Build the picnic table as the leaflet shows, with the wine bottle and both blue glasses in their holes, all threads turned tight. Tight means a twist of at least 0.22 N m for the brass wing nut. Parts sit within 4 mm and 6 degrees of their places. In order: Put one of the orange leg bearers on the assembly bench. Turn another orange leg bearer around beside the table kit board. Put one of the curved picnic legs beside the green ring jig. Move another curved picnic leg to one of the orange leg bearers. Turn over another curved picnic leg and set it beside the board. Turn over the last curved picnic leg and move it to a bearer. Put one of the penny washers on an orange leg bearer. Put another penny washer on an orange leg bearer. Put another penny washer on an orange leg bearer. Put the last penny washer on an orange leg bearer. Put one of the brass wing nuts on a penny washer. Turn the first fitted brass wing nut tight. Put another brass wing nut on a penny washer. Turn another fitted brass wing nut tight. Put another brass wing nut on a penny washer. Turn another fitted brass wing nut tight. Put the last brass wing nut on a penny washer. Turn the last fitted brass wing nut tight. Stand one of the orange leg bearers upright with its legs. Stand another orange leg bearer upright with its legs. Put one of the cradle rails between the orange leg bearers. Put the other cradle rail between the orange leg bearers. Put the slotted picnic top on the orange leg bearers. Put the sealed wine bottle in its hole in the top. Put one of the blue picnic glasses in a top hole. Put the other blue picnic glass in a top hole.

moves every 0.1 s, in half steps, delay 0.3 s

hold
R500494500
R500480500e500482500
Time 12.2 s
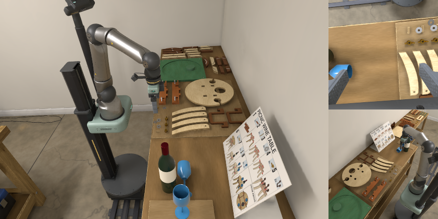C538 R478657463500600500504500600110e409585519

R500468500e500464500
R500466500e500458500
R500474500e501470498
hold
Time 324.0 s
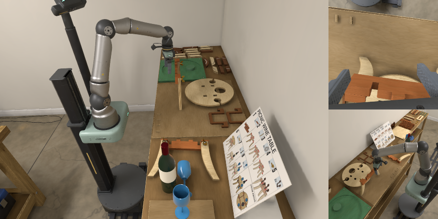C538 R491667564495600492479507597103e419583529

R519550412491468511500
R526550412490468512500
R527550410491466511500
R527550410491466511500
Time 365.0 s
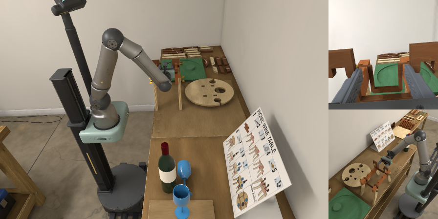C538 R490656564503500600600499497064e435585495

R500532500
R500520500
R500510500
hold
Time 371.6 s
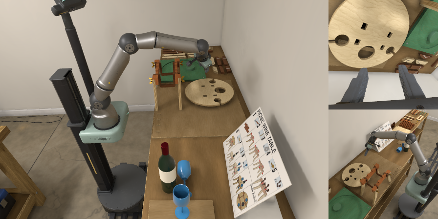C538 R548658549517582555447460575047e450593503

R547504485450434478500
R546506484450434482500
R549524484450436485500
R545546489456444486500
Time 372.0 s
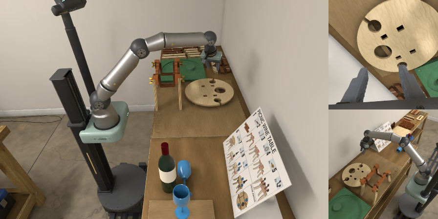C538 R563659546520594528409507542047e461603509

R537572495472464492500
R526590500489484495500
R521602501
R519602503
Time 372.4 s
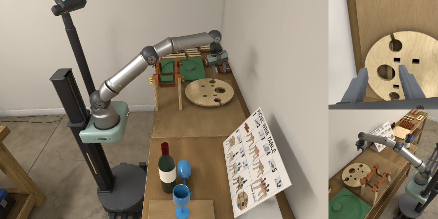C538 R573666543523597505403523493047e471617517

R517602504
R517604506e520542513
R516602505
R516594505
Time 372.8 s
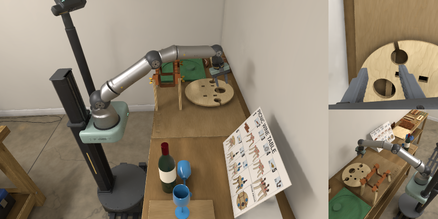C538 R578689544524597503404524488047e476624518

R510558499
R504518500
hold
hold
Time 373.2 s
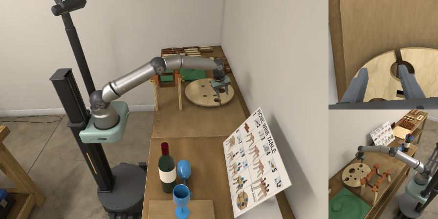C538 R581710545524597503404524488047e481634521

B500501500
B499509500
B499523500
B500538500
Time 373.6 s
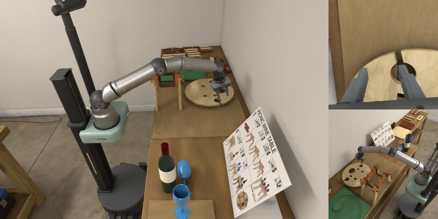C538 R581711545524597503404524488047e481636521

R501502503 B500548500
B500553500
B500553500
B500546500
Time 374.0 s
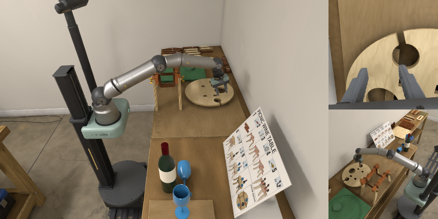C538 R582710557524597503404524488047e481636530

B500534500
B500519500
hold
hold
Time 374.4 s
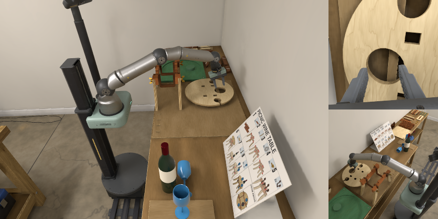C538 R582710579524597503404524488047e482636553

hold
hold
hold
hold
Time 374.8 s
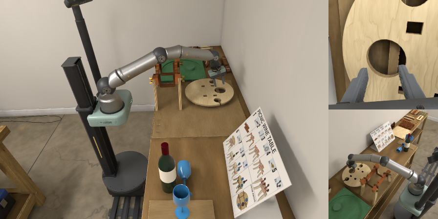C538 R582710581524597503404524489047e482636557

R504518500
R509536501
R511542502
R508536503
R506528502
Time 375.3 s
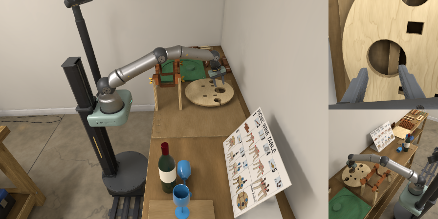C538 R583711581524597503404525488047e483637557

R502522501
R493512500
R483504501
R478500500
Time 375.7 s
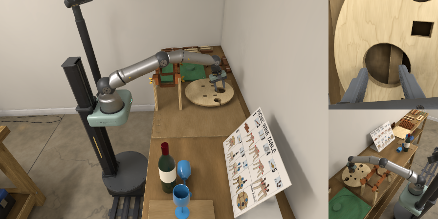C538 R585720582524597503404524488047e485643558

R477500502
R475502503
R475502503
R482502503
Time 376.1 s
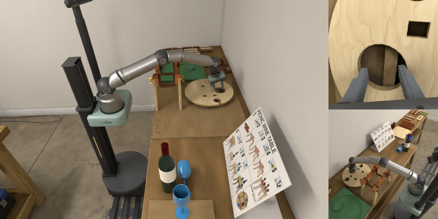C538 R582721582525597503404525489046e484639558

R490502501
hold
hold
R504498498497490512500
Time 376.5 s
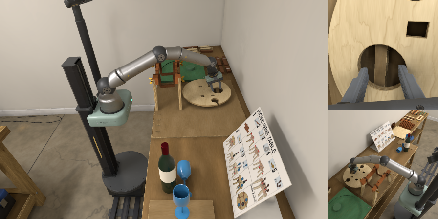C538 R578721582525597503404525489046e481634558

R506496494495482523500
R507512493498488518500
R506528499
R503528502500498500500
